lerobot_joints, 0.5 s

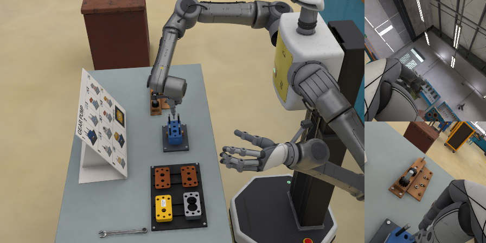R joints 101 21 -103 79 -83 100 -18, 549 -24 139, -2 -1 -100, 1 -100 1, 0, tips 17 42 135, 18 61 136, 7 47 70, -11 45 62. L joints -36 51 48 141 12 -23 141, 398 541 493, 88 -45 14, -41 -88 -23, 104, tips 9 10 133, 25 -112 135, 7 -113 135, -11 -113 131. Torso joints 765. Base. Camera 555 1336 1279, -2 -75 -66, -100 6 -3
{"right_j1.pos": 100.7, "right_j2.pos": 20.6, "right_j3.pos": -103.0, "right_j4.pos": 78.7, "right_j5.pos": -82.5, "right_j6.pos": 100.0, "right_j7.pos": -18.2, "right_grip.pos": 0, "right_thumb_x.pos": 17.1, "right_thumb_y.pos": 41.9, "right_thumb_z.pos": 134.5, "right_index_x.pos": 18.0, "right_index_y.pos": 61.2, "right_index_z.pos": 135.8, "right_middle_x.pos": 6.7, "right_middle_y.pos": 47.4, "right_middle_z.pos": 70.4, "right_ring_x.pos": -10.8, "right_ring_y.pos": 45.0, "right_ring_z.pos": 62.4, "left_j1.pos": -36.5, "left_j2.pos": 51.0, "left_j3.pos": 47.6, "left_j4.pos": 140.9, "left_j5.pos": 11.7, "left_j6.pos": -23.3, "left_j7.pos": 140.8, "left_grip.pos": 100, "left_thumb_x.pos": 8.8, "left_thumb_y.pos": 9.9, "left_thumb_z.pos": 133.1, "left_index_x.pos": 24.9, "left_index_y.pos": -112.5, "left_index_z.pos": 134.8, "left_middle_x.pos": 6.5, "left_middle_y.pos": -112.6, "left_middle_z.pos": 135.3, "left_ring_x.pos": -11.4, "left_ring_y.pos": -113.2, "left_ring_z.pos": 131.3, "t1.pos": 764.7, "forward.pos": 0.0, "left.pos": 0.0, "turn_left.pos": 0.0}

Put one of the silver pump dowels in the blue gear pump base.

{"right_j1.pos": 100.3, "right_j2.pos": 9.7, "right_j3.pos": -103.1, "right_j4.pos": 66.4, "right_j5.pos": -80.7, "right_j6.pos": 101.0, "right_j7.pos": -19.7, "right_grip.pos": 0, "right_thumb_x.pos": 20.1, "right_thumb_y.pos": 49.9, "right_thumb_z.pos": 131.5, "right_index_x.pos": 19.1, "right_index_y.pos": 52.5, "right_index_z.pos": 132.9, "right_middle_x.pos": 6.7, "right_middle_y.pos": 48.4, "right_middle_z.pos": 69.4, "right_ring_x.pos": -10.8, "right_ring_y.pos": 45.5, "right_ring_z.pos": 61.8, "left_j1.pos": -36.4, "left_j2.pos": 51.0, "left_j3.pos": 47.6, "left_j4.pos": 141.1, "left_j5.pos": 11.5, "left_j6.pos": -23.5, "left_j7.pos": 140.8, "left_grip.pos": 100, "left_thumb_x.pos": 8.8, "left_thumb_y.pos": 9.9, "left_thumb_z.pos": 133.1, "left_index_x.pos": 24.9, "left_index_y.pos": -112.5, "left_index_z.pos": 134.8, "left_middle_x.pos": 6.5, "left_middle_y.pos": -112.5, "left_middle_z.pos": 135.3, "left_ring_x.pos": -11.4, "left_ring_y.pos": -113.2, "left_ring_z.pos": 131.3, "t1.pos": 765.0, "forward.pos": 0.0, "left.pos": 0.0, "turn_left.pos": 0.0}
